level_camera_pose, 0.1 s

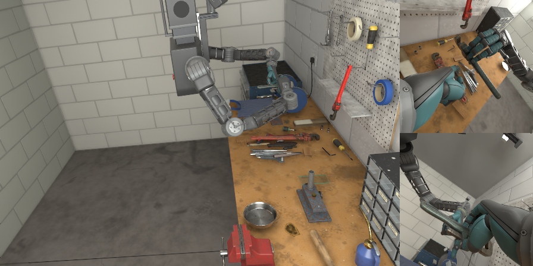R 396 679 1730, 0 44 90, 1 -90 44, 30, tips 15 18 124, 20 62 125, 4 63 125, -12 66 121. L 325 700 1806, -76 51 -41, -65 -59 48, 0, tips 25 -84 87, 27 -144 97, 5 -40 64, -10 -37 59. Camera 1061, -5 48 88, 99 11 0
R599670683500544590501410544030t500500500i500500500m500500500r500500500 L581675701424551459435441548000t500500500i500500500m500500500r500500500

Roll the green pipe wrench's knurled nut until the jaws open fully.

R599669682500543590501410543015t502533490i500485494m501491496r500498500
